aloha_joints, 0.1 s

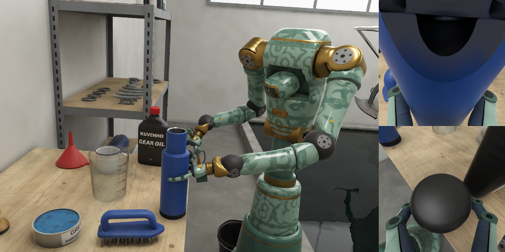R joints -33 9 19 115 -138 39 -123, 266 -268 45, 76 9 -64, 12 -99 0, 67, tips 0 -40 97, 0 38 97. L joints 35 12 -56 65 -131 0 -104, 510 -59 128, 74 -65 -17, -66 -75 0, 62, tips 0 37 97, 0 -36 97. Torso joints 573. Camera 1040 547 520, -67 -68 -30, -73 68 6
[0.613, 0.206, -0.973, 1.138, -2.282, -0.006, -1.823, 0.75, 0.000, 0.037, 0.097, 0.000, -0.036, 0.097, -0.583, 0.155, 0.336, 2.016, -2.403, 0.684, -2.147, 0.81, 0.000, -0.040, 0.097, 0.000, 0.038, 0.097, 0.573]

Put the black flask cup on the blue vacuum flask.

[0.614, 0.207, -0.975, 1.138, -2.281, -0.007, -1.822, 0.57, 0.000, 0.004, 0.093, 0.000, 0.017, 0.072, -0.578, 0.144, 0.352, 2.089, -2.443, 0.753, -2.096, 0.63, 0.000, -0.026, 0.098, 0.000, 0.015, 0.096, 0.573]
